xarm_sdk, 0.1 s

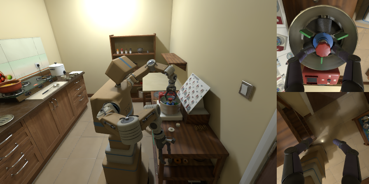R 397 -340 142, 31 -14 -94, -42 -91 0, 57, tips 0 -37 146, 0 37 146. L 454 291 191, 0 -1 -100, -97 -24 0, 53, tips 0 35 146, 0 -34 146. Base. Camera 337 -877 822, -16 89 -43, 99 16 -4
right.set_servo_cartesian([397.0, -339.8, 142.4, -180.0, -20.0, -24.7])
right.set_gripper_position(387)
right.move_thumb(0.0, -37.3, 145.8)
right.move_index(0.0, 36.7, 146.4)
left.set_servo_cartesian([453.7, 291.1, 190.6, 179.8, -0.3, -76.4])
left.set_gripper_position(355)
left.move_thumb(0.0, 35.0, 145.7)
left.move_index(0.0, -34.2, 146.1)
base.move(0.0, 0.0, 0.0)

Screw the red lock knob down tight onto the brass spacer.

right.set_servo_cartesian([397.1, -339.8, 142.2, -180.0, -20.0, -24.7])
right.move_thumb(0.0, -37.9, 145.8)
right.move_index(0.0, 36.4, 146.3)
left.set_servo_cartesian([453.4, 290.9, 191.0, 179.8, -0.4, -76.5])
left.set_gripper_position(313)
left.move_thumb(0.0, 30.0, 145.7)
left.move_index(0.0, -30.2, 146.1)
